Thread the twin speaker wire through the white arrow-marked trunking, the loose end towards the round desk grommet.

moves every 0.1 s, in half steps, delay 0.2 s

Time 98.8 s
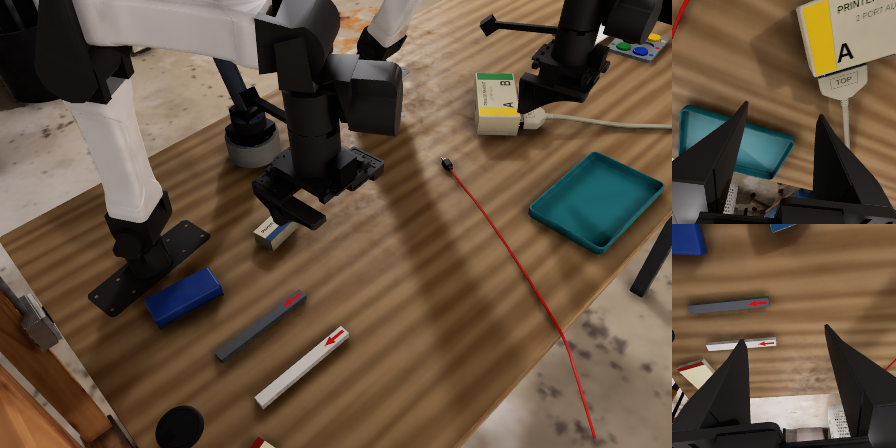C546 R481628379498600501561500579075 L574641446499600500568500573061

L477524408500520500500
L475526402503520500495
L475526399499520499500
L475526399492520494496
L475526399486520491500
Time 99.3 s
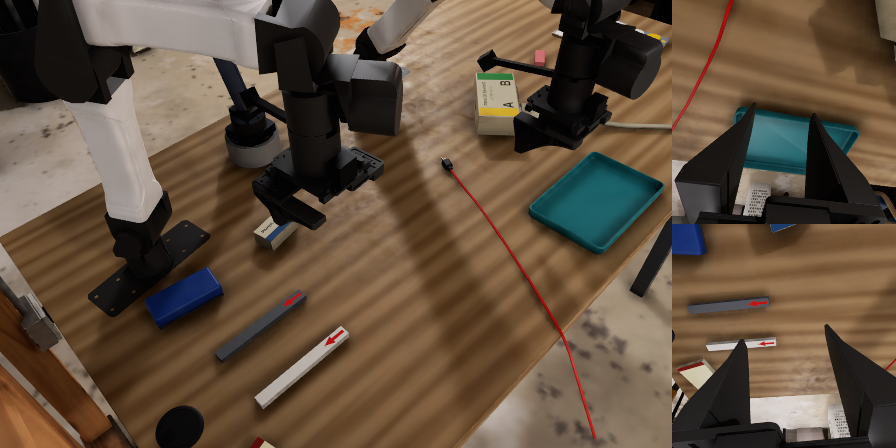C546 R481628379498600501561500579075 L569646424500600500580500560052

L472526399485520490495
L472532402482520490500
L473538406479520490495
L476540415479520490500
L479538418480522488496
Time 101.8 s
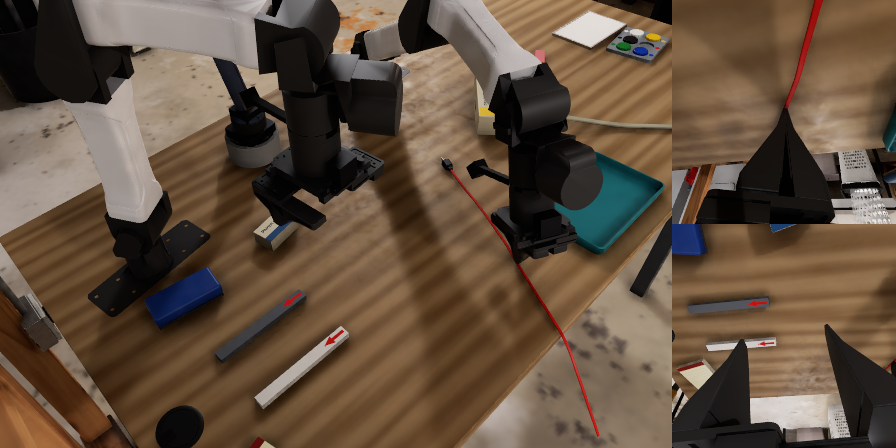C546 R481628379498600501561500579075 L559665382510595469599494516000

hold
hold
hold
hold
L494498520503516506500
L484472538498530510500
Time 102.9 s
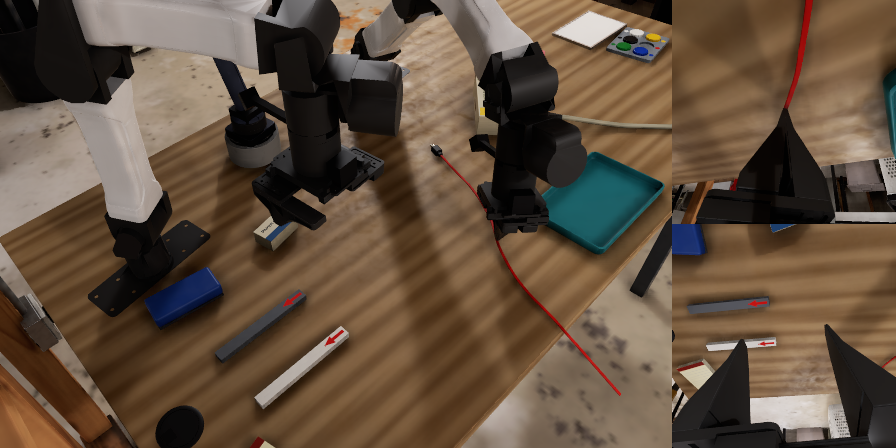C546 R481628379498600501561500579075 L552662393496595470599500489000

L451492587497536500500
L445502587500538500500
L442508584500538500500
L449508577499538501500
L454508570497538500500
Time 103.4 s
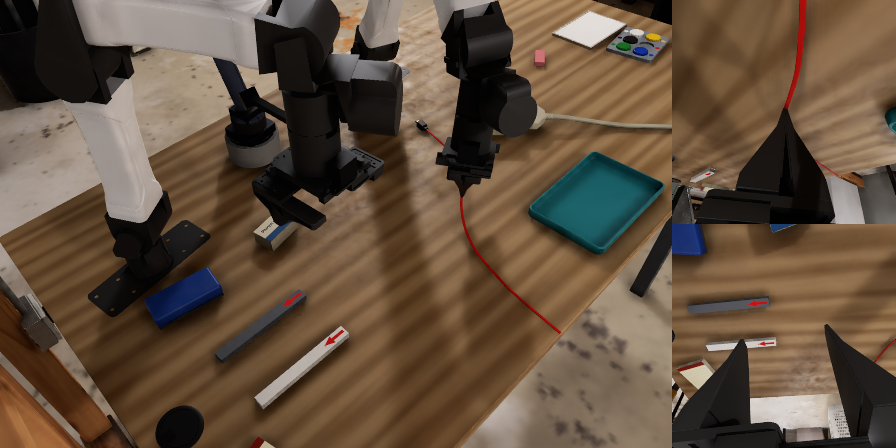C546 R481628379498600501561500579075 L541660414488595471591500460000

L460510556497536500500
L464512543497534500522
L477508525497524500500
L489502511
hold
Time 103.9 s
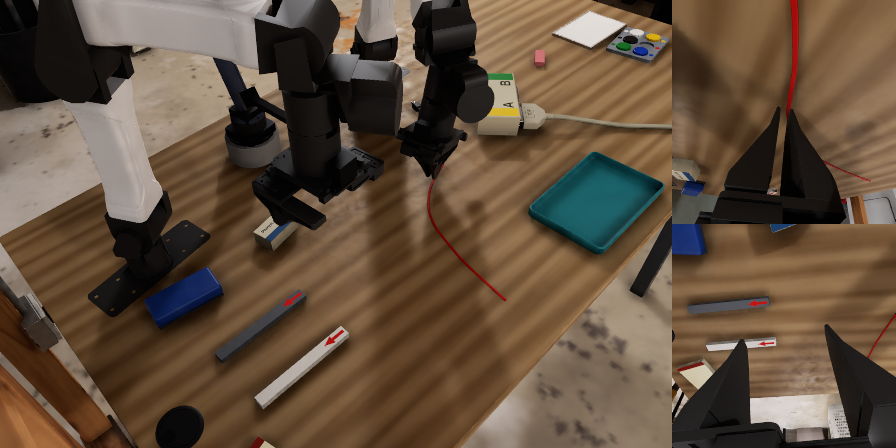C546 R481628379498600501561500579075 L531663429480595476576500435019

L496494499497502500514
L497486497
L499474496497502500510
L500456494
L500442492
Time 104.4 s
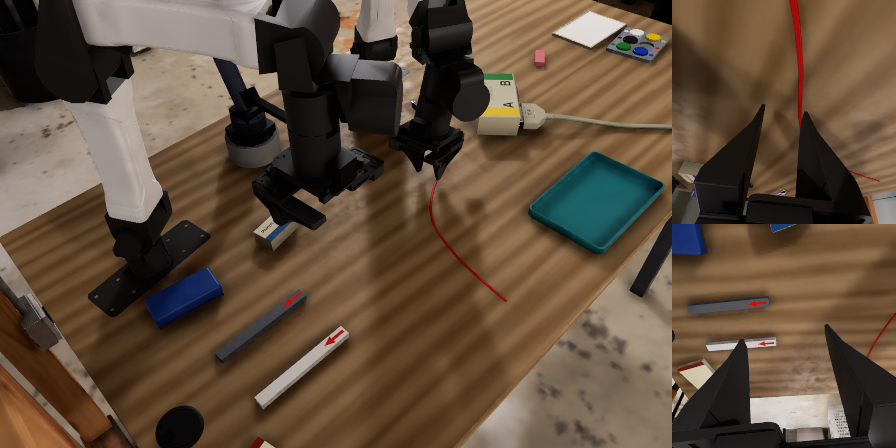C546 R481628379498600501561500579075 L531663430479595477575500433045

L499452493
hold
hold
hold
R513506499499484499500 L506486500509496492503
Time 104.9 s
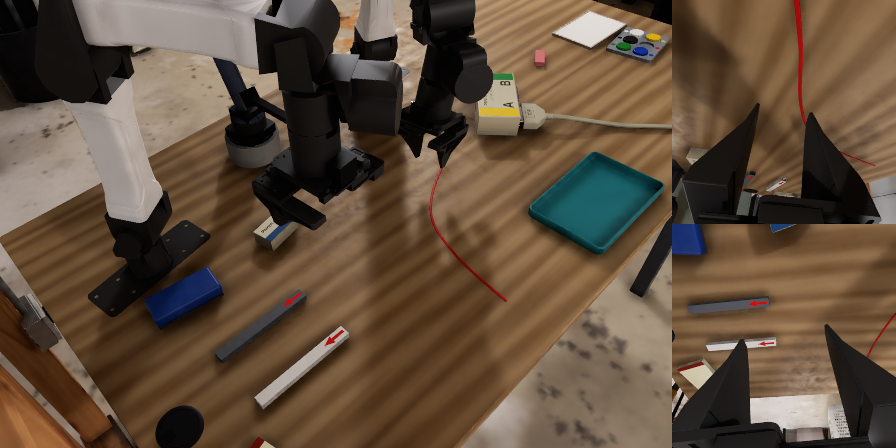C546 R481628379498600501561500579075 L531655430479595476575500433046

R523512498497468497495 L513480504520488483505
R531514498499458496500 L521470507526478481500
R535514496499456496497 L527466513524470482500
R537514495499456499500 L531466515520464486500
R538516494499456499500 L532470516516462490505
R540516495499458499500 L535472519511460495500
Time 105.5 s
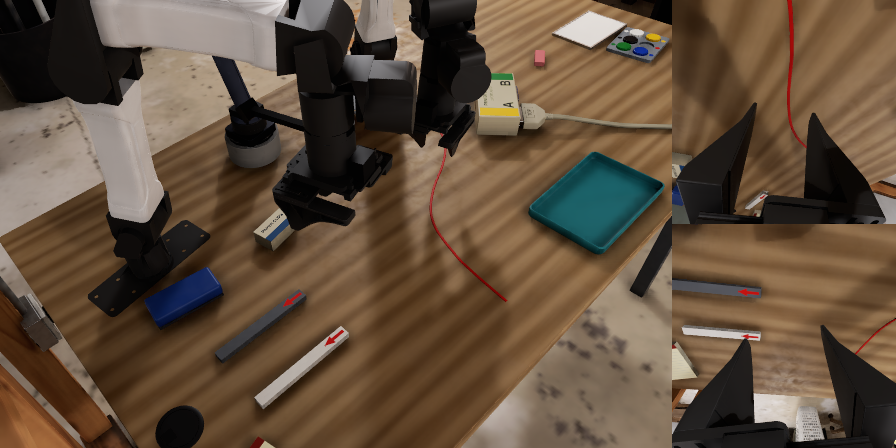C546 R485631379500600500540500592068 L535650432493599488583499444051

R541518496499458499496 L541474525509456497500
R544518496500456500500 L543478525507454499500
R543518495500456500500 L546484525507456499505
R545518495499456499500 L548490523506456500500
R545520495499456499495 L551490523506456500500
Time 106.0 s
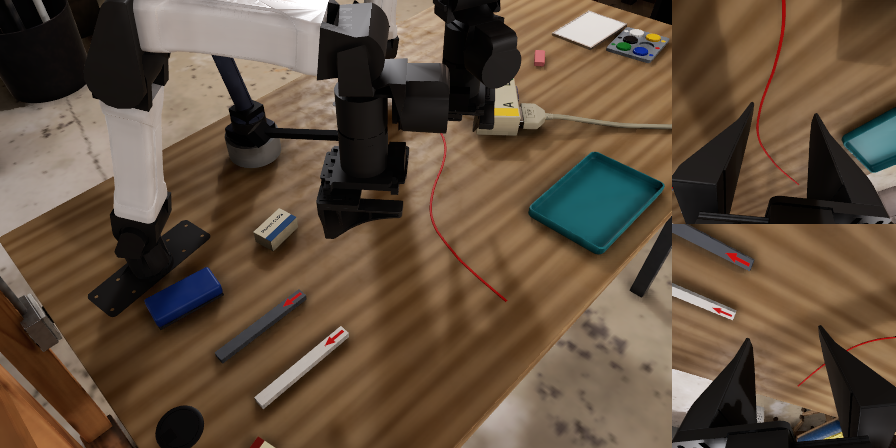C546 R493634378499600500505500600064 L544643437500600497597500475056

R548520495499458499500 L552490522503456500500
R548520495500458500500 L552490525503456500504
R550520497500458500500 L550492526503456500500
R550522497500456500496 L550494526503456500503
R548522498500456500500 L549496525501456501500
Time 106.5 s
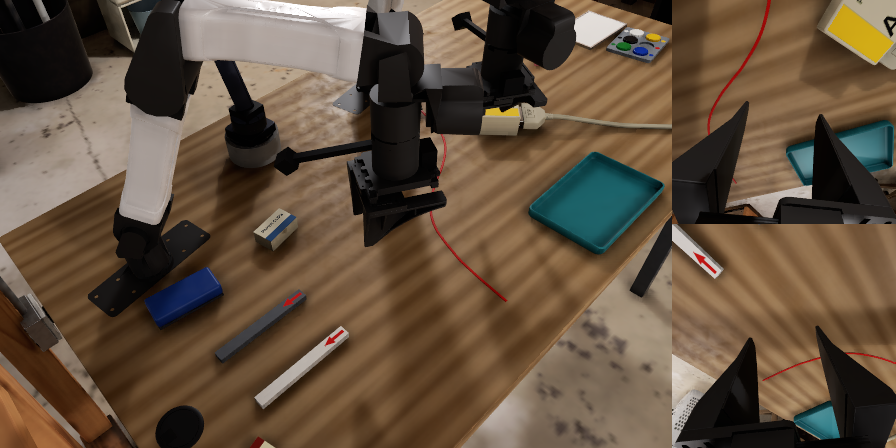C546 R503638377500600500469500595059 L555640443500600499599500512065

R548522498500458500497 L546496525501456501500
R550522497500458500500 L546498525500454500500
R548524498500456503500 L545498523500454500505
R547524497500456503500 L542498520501456501500
R545522498501456501496 L541498516501456501500
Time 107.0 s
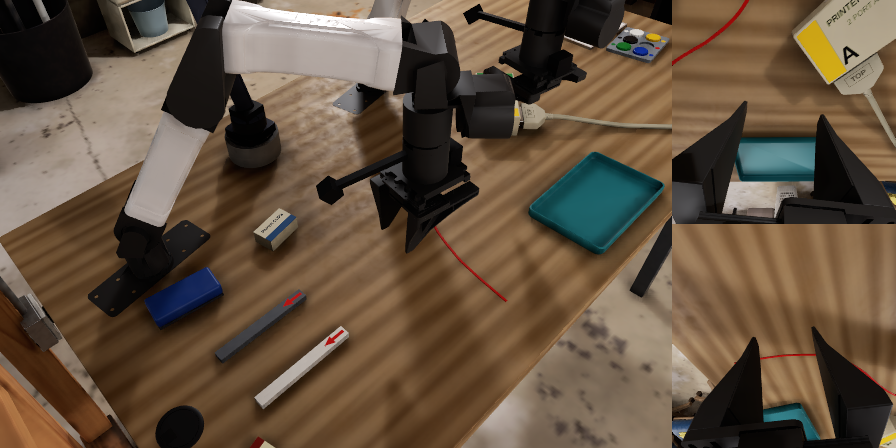C546 R515643376500600500437500578052 L567639449500600500588500547068

R545522498500458500500 L535500516501456501500
R545522498500456500500 L528502515501460501500
R545524498500456503500 L520502509501474501500
R542524498500456503495 L510502504500488500500
R542524498500458500500 L504502501
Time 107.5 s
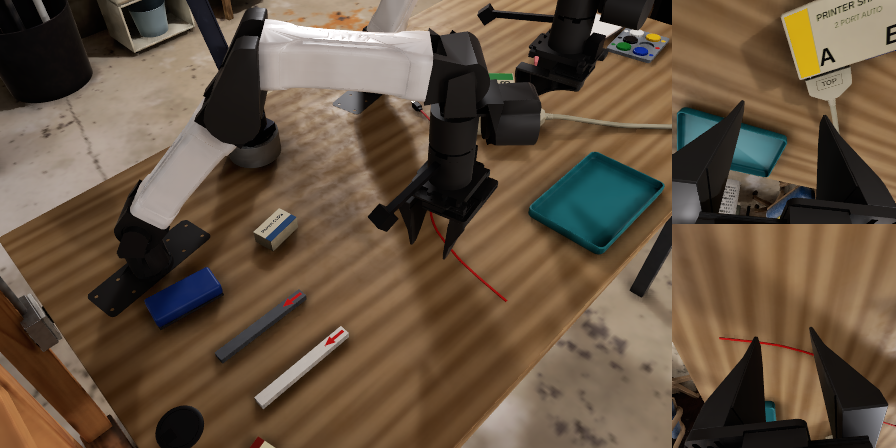C546 R526647375500600500413500550048 L575638454500600500566500575073

R541524496500458497500
R541524494500458497500
R541524494500458497496
R538524496499458499500
R535524496499456499500
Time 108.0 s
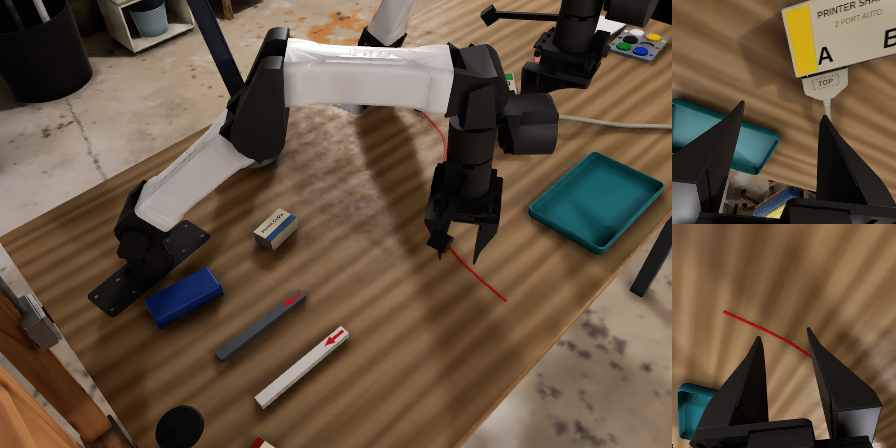C546 R536652373501600500401501516043 L577638454500600500562500578073

R531526492499458499500
R528528495499458499495
R520530495500458503500
R509532494500460508500
R503528494500474508500
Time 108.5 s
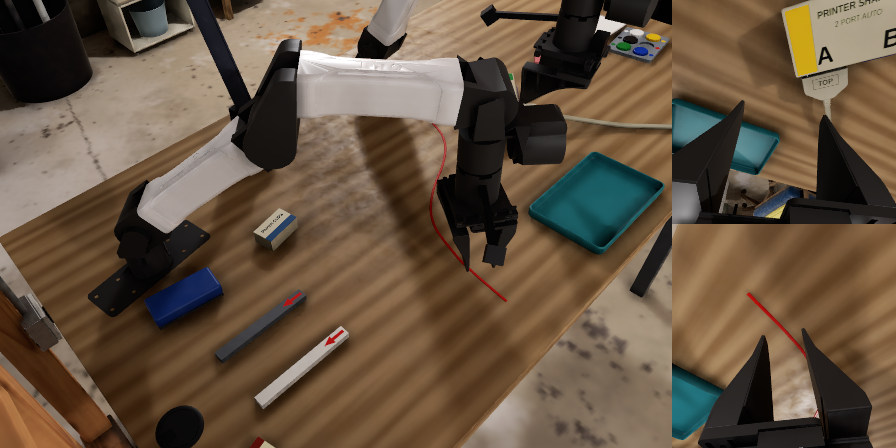C546 R544656373503600500402503480034 L577638454500600500562500578073

hold
hold
hold
R501520501500500503497
R504534504500498503495
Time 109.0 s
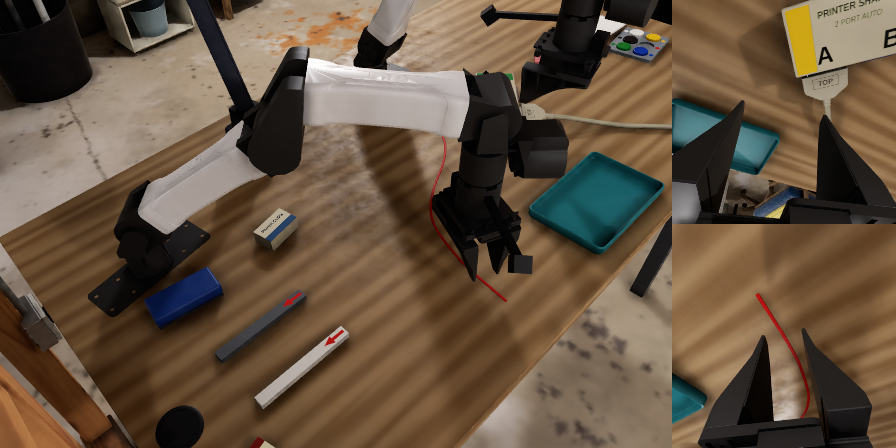C546 R545659372500600500408500462034 L577638454500600500562500578073

R507540502
R508538503500498500497
R504536504500498503500
R500532503
R501516501500500503500
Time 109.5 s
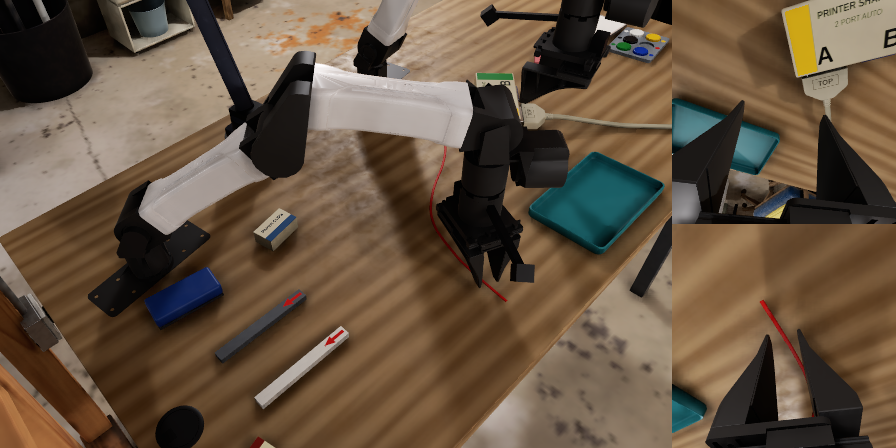C546 R547664373501600500408501461026 L577638454500600500562500578073

R504498501500500497500
R506498503500498497500
R503500503499498499474
hold
hold
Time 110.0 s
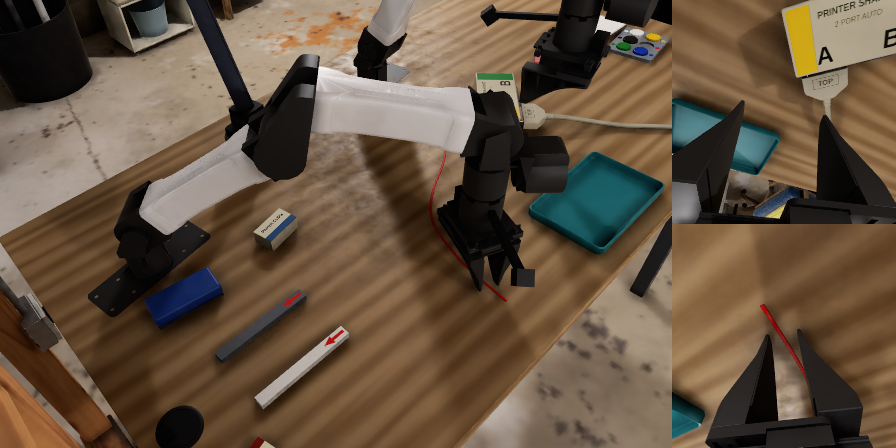C546 R547665373500600500408500461026 L577638454500600500562500578073

R506498503
hold
hold
R503476503502514493500
R500454503502530490500
R489438505500540492500
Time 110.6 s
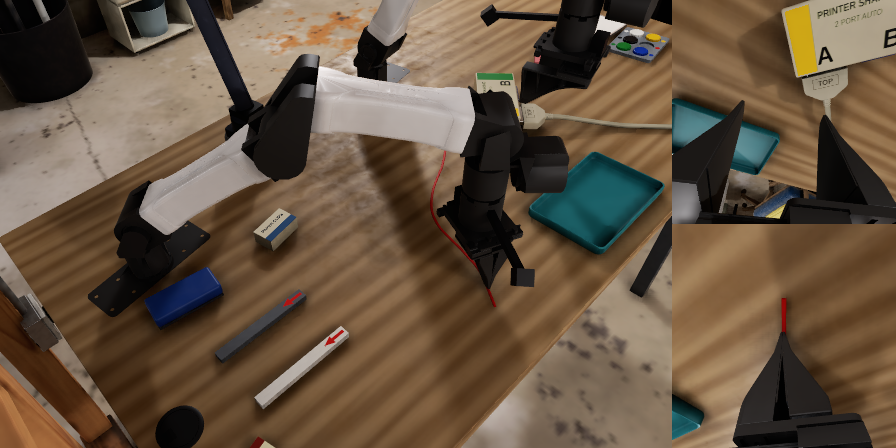C546 R547665373500600499408500462000 L577638454500600500562500578073

R474434508500540494500
R453444506497540497500
R433460503497540500500
R418480496499542501500
R415496487499542501500
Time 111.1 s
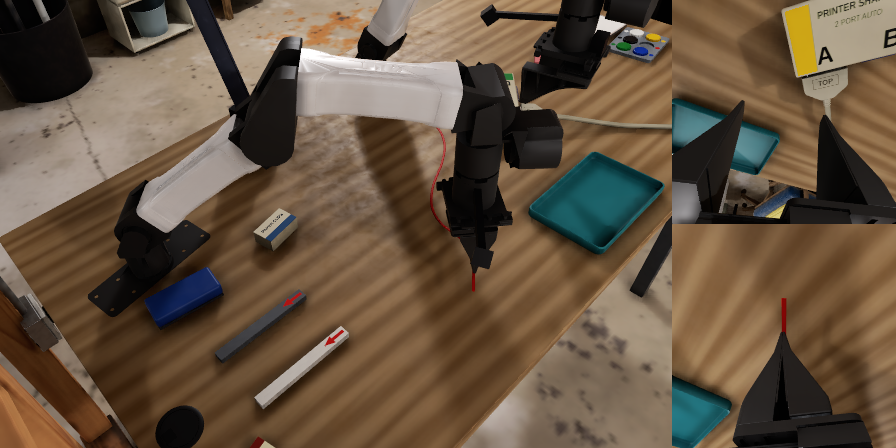C546 R541657373502600499400502491000 L577638454500600500562500578073

R414506483499540501500
R418508473497540500500
R421512468497542497500
R427514465497542497500
R435514465497542500500
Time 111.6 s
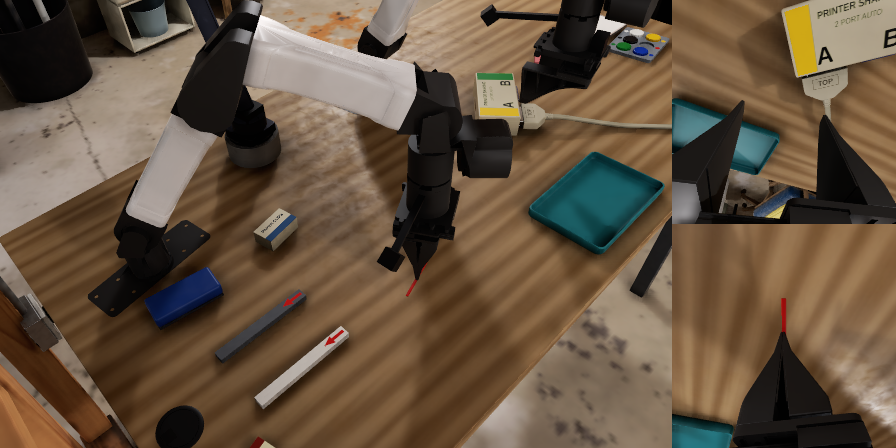C546 R519658370499600498404500529000 L577638454500600500562500578073

R445514467497542500500
R458512471497542500500
R468506475497538500500
R483500483499526499500
R492496491499512499500
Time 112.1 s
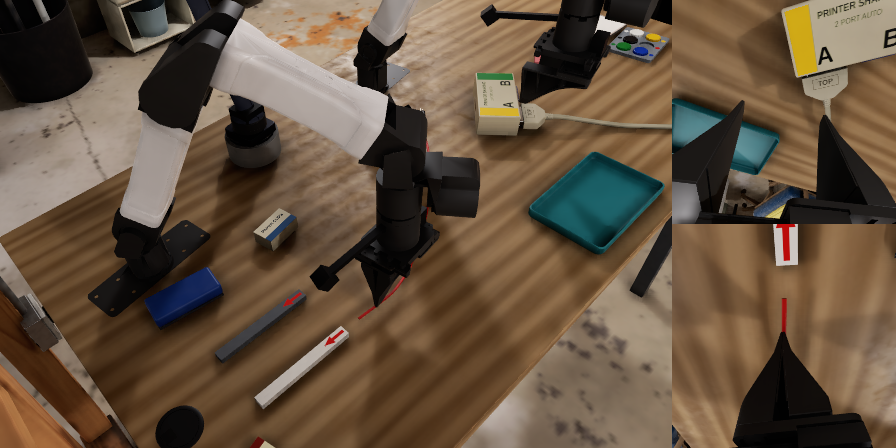C546 R506663363497600497420500560000 L577638454500600500562500578073

hold
hold
R494506491499500501500
R490514487
R492510486
R492500486499498499500
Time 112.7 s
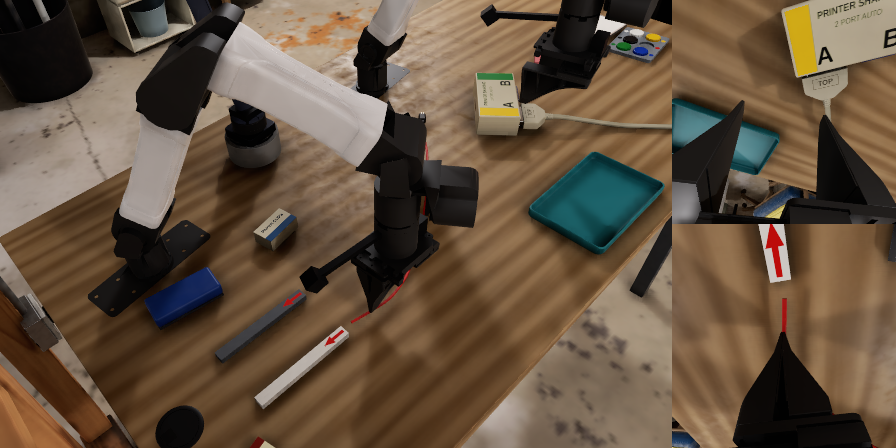C546 R504663361497600497425500566000 L577638454500600500562500578073

R488496484
R482494481497500497500
R486494486
R494492491
hold
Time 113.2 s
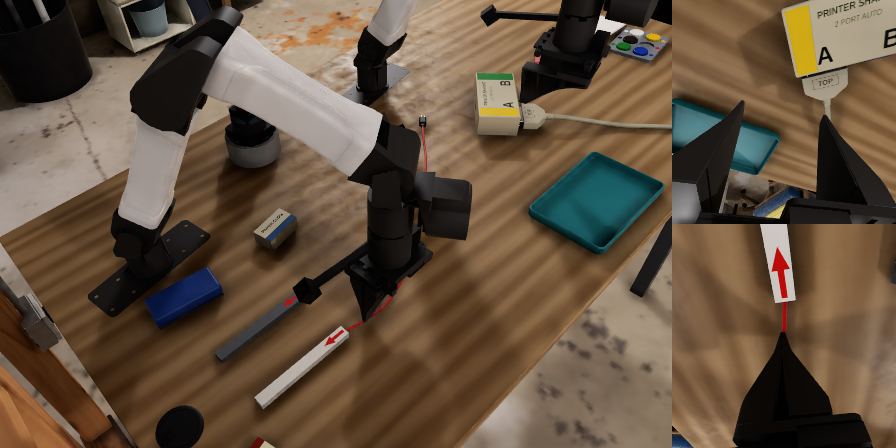C546 R502665358496600497424499565000 L577638454500600500562500578073

hold
R493492490499492499500
R486492486499488499500
R483494483497490497500
R489496483497496497522
hold
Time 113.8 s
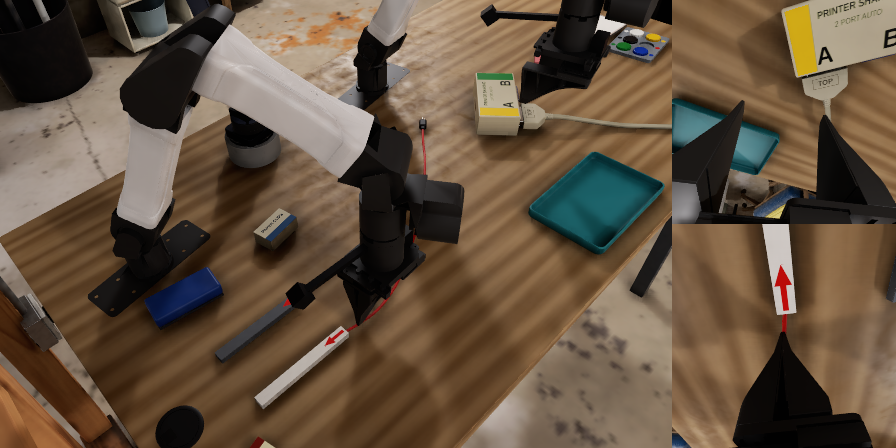C546 R500665357497600497422499562000 L577638454500600500562500578073

hold
hold
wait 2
R503482497503500494506
R507470499507500490500
R507472499
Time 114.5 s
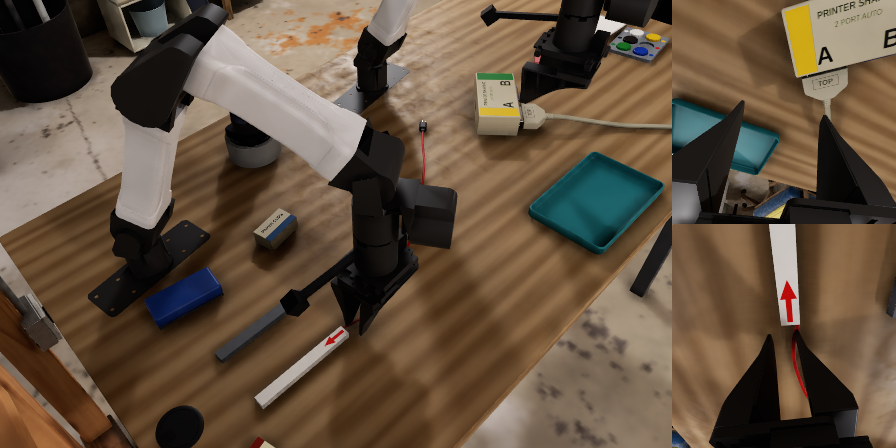C546 R498665355498600496421500561022 L577638454500600500562500578073

hold
hold
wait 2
R503496500500516500497
R501506499501532501500
R501508499503540503500
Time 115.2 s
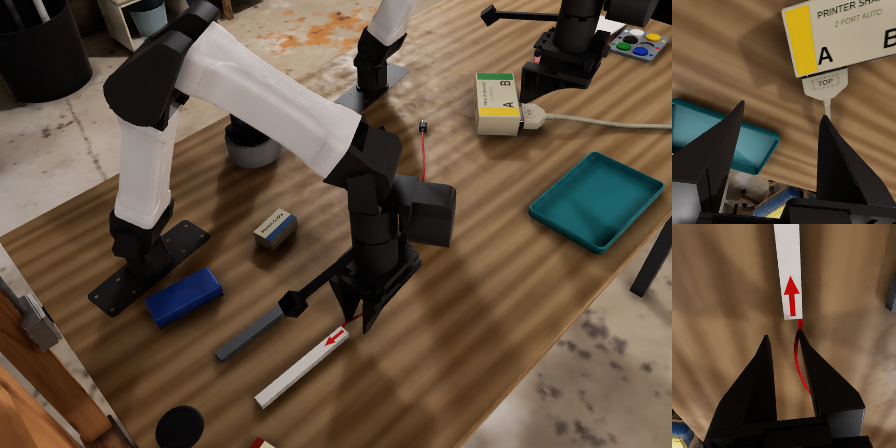C546 R499663355501600500421501561028 L577638454500600500562500578073

R499506499501542504500
R497506500501542504500
R497506500501540501500
R497504497501526501500
R499502499
